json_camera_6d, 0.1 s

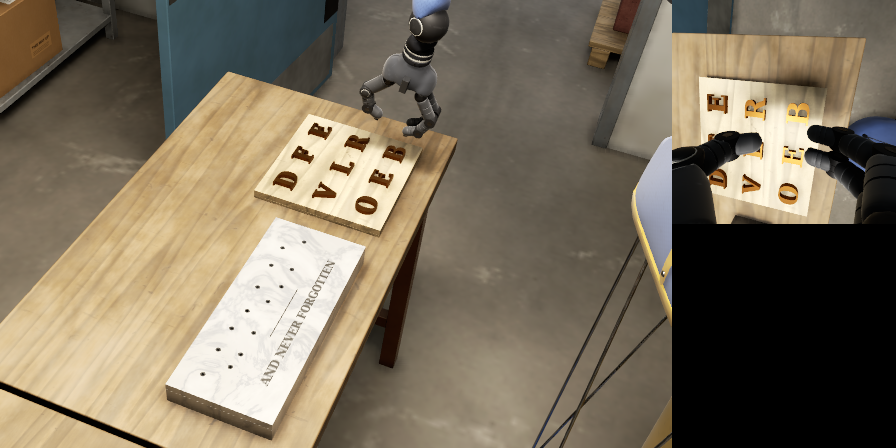R 121 -217 1821, -21 64 74, 92 39 -7, 51, tips 0 -38 161, 15 36 162, -15 36 162. Base. Camera 1182, 8 -72 -69
{"arm": {"position": [0.121, -0.217, 1.821], "rotation": [0.338, -0.663, 0.668, 0.917, 0.393, -0.074], "gripper": 0.051, "thumb": [0.000, -0.038, 0.161], "index": [0.015, 0.036, 0.162], "middle": [-0.015, 0.036, 0.162]}, "base": [0.000, 0.000, 0.000]}

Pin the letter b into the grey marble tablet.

{"arm": {"position": [0.136, -0.202, 1.847], "rotation": [0.352, -0.633, 0.690, 0.929, 0.328, -0.173], "gripper": 0.051, "thumb": [0.000, -0.037, 0.161], "index": [0.015, 0.036, 0.162], "middle": [-0.015, 0.036, 0.162]}, "base": [0.000, 0.000, 0.000]}
